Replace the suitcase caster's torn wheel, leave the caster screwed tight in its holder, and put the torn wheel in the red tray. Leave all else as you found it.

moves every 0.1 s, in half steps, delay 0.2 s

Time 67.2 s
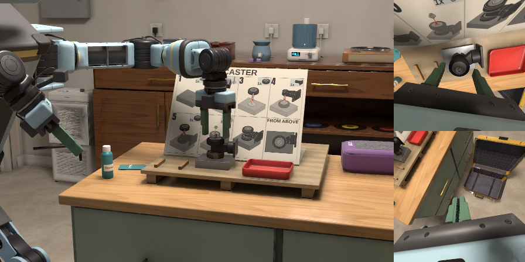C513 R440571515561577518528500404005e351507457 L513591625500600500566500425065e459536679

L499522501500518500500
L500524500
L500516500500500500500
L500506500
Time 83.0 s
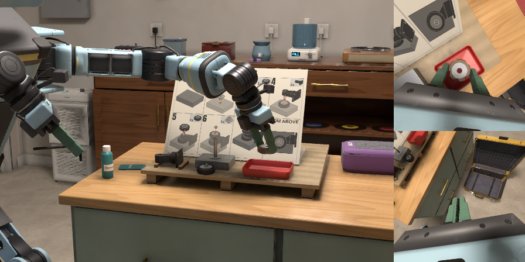C513 R440572515561577518528500404005e350508457 L550597606537591520547500412051e471541647

hold
hold
hold
L500510500
L500522500
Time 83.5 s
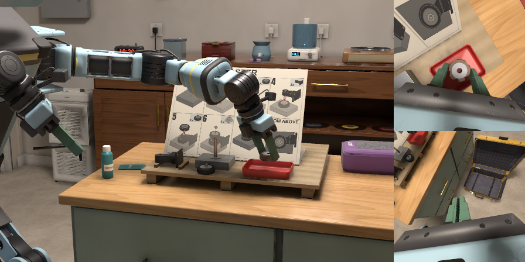C513 R440571515561577518528500404005e350508457 L550601606538590520547500412051e471543644

L500534500
L500538500
L500530500
L500518500
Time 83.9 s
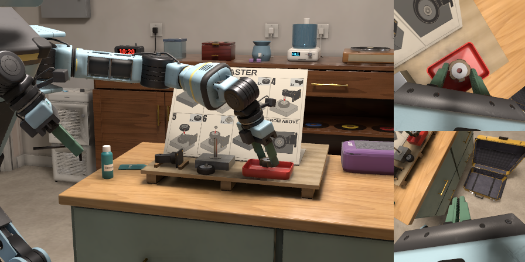C513 R440571515561577518528500404005e350508457 L550606606538591520547500412051e471545644

L500508500
hold
hold
hold
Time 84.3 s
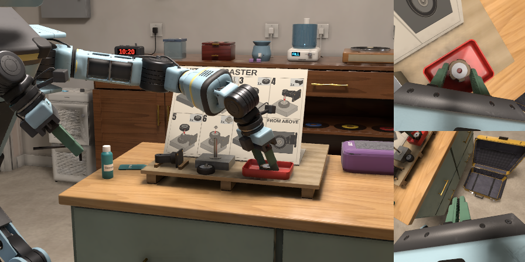C513 R440571515561577518528500404005e350508457 L550610606538591520547500412051e471548643

L499500501500500500510
L499500501500500500508
L500500500
hold
L500490500
L500476500
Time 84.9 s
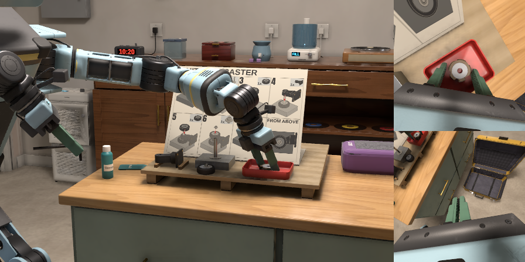C513 R440571515561577518528500404005e350508457 L550610606538590520547500412059e471548643

L500454500
L500430500e501464510
L493418504501502501500
L479420510501504504500
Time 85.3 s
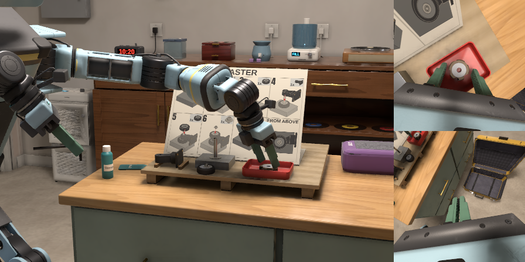C513 R440572515561577518528500404005e350508457 L550602606538591520547500412059e471543645

L458436523499508510500
L435458534497514514500
L415478546497518517500
L403494550496520518500e467492596
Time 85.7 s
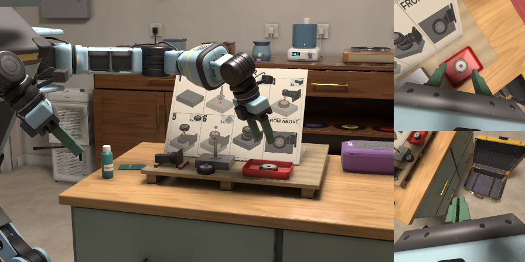C513 R440572515561577518528500404005e350508457 L545588608535592518544501410059e470538651

L396502554494522520500e457492601
L396504554494522520500e451494595
L391504556494524520500
L389504556493524521500
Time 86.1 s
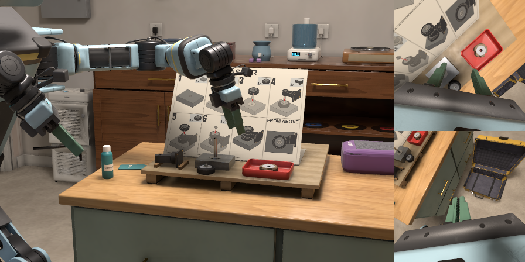C513 R440572515561577518528500404005e350508457 L525585618526596511530503405059e463536672

L384504560494526523500
L376506569497528520500
L376506571499528518500
L387504566500526517500
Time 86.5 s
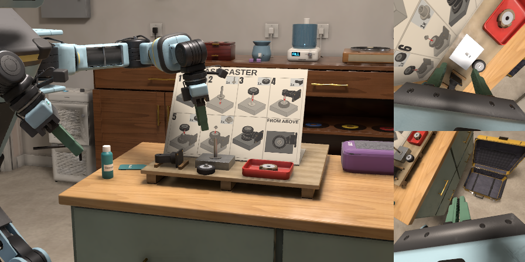C513 R440571515561577518528500404005e350508457 L502585631514599503511502401059e449536691

L394506561501526516500
L397506561503524514500
L401506566501524513500
L410506577500526511500e390496543
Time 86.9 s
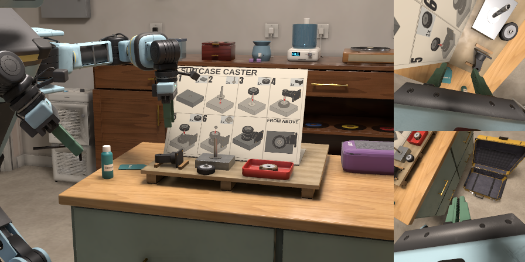C513 R440571515561577518528500404005e350508457 L477586645503600501491502400059e430535707

L431510589497528506500e377502536
L461514602494526500500e381502523
L492516608496524496500e398502515
L522514609493522490500e428504505
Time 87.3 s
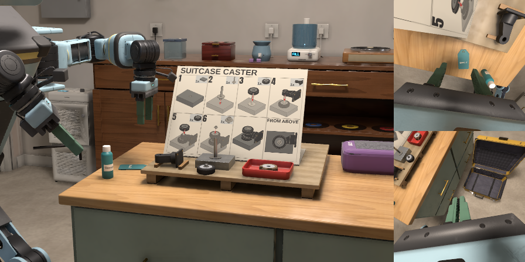C513 R440572515561577518529500404005e351508457 L457588664497600501469500405059e399534717

L539516609493520487500e448510502
L543516604494518486500e466514500
L551516602496516484500e489514500
L566518596496516484500e514516500
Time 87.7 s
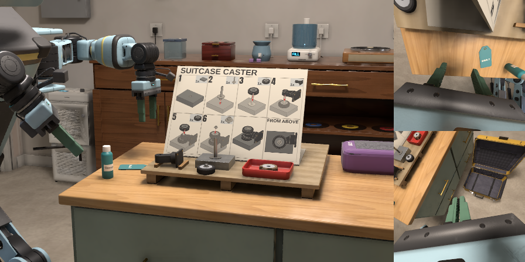C513 R440572515561577518528500404005e350508457 L460591685502600496456497410059e388535718

L581520577496514484500e537516500
L594520550497510486500e565514497
L602516525497506489500e581510493
L602516502497504492500
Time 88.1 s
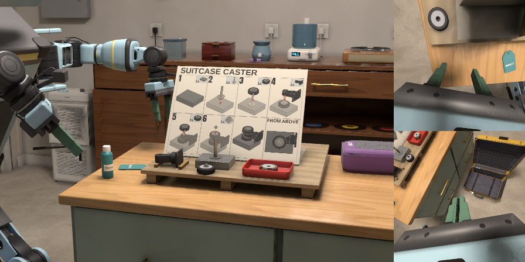C513 R440571515562577518528500404005e350507457 L476596706513599490445499417059e394539717

L595514490499502493500
L585514485497500494500
L564518487
L535524490500500497500
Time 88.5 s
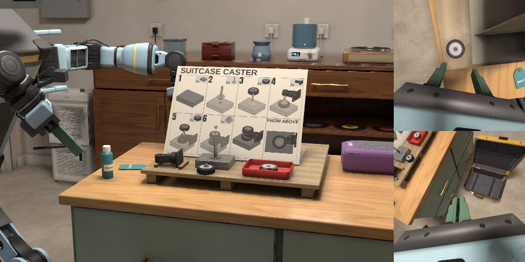C513 R440571515561577518528500404005e350508457 L494599708518598487442500418059e408540715

L513522496
L504510499
L501502499
hold
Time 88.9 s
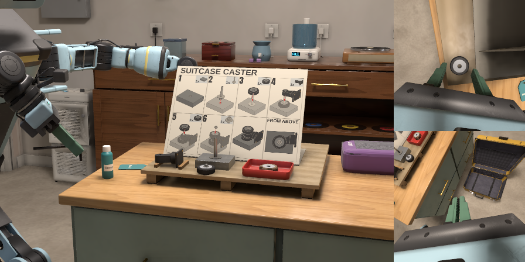C513 R440571515561577518528500404005e350508457 L503604706519597486442500418059e416540713

hold
L501514496499498499505
L503528494
L503534494
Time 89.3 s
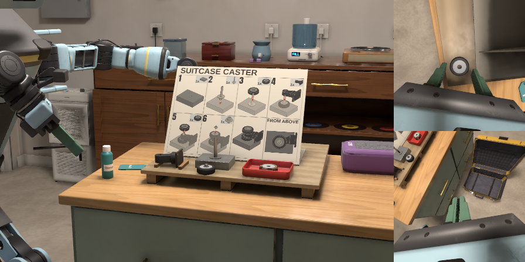C513 R440571515561577518528500404005e350508457 L503604706520597486443500418059e416540713

L501532499
L500520500
hold
hold
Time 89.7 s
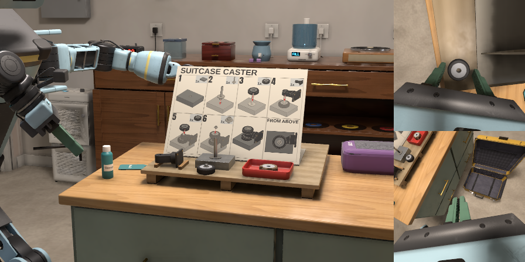C513 R440572515561577518528500404005e350508457 L504610705520597486443500418064e417540712

hold
L499500501500500500477
hold
L500500500
hold
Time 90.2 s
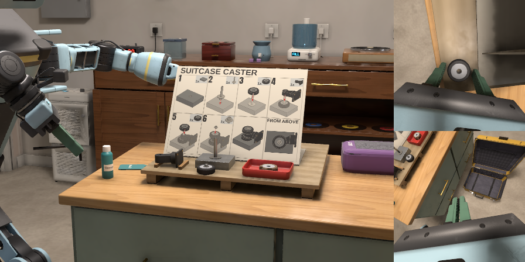C513 R440571515561577518528500404005e350508457 L503611705520597486443500418055e418540712

hold
hold
L500484500
L499468499
L490452501
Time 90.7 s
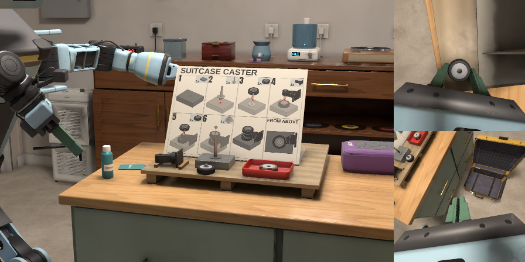C513 R440572515561577518528500404005e350508457 L504610705520597486443500418050e417540713

L476446504501500501500
L449456509501500504500e452500514
L424472512503500506500e432504517
L402480510503500506500e412498517
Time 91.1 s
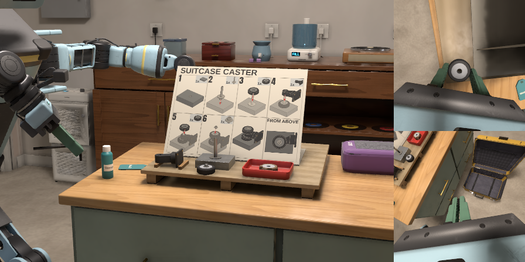C513 R440572515561577518528500404005e350508457 L500601706520597487443500418050e414539714

L391482502504500507500e408492513
L394482479507502510500e417488508
L405482454507502513500e432484503
L423482427507500513500e460480500
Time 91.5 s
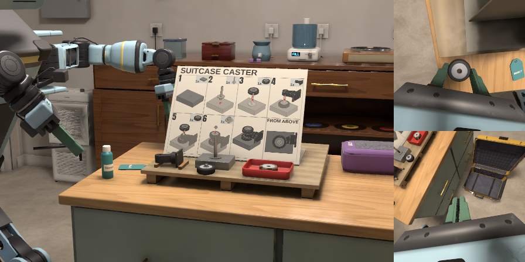C513 R440572516561577518528500404005e350508457 L478596707515598490443501418050e396538717

L439484408507500516500e492482500
L450484400507500516500e514484500
L457484396507500516500e534486500
L464484391507500513500e552490498
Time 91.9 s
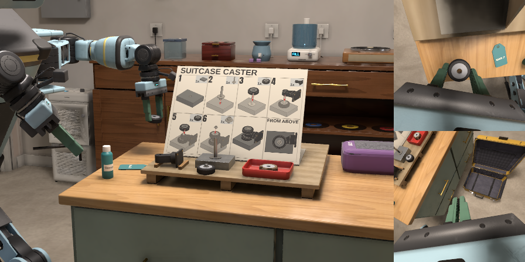C513 R440571515561577518528500404005e350508457 L463592691506600497443501418050e386535718

L475484388506500511500e571492497
L499488387e600502487
L528488390e617508478
L557490402496500499500e619508468
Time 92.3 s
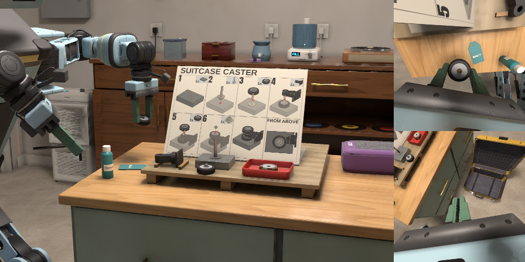C513 R440571515561577518528500404005e350508457 L457588664498600502443501418050e402533716

L577494416493500493500e609512461
L592494425491500489500
L599494432493500487500
L609496433491500486500
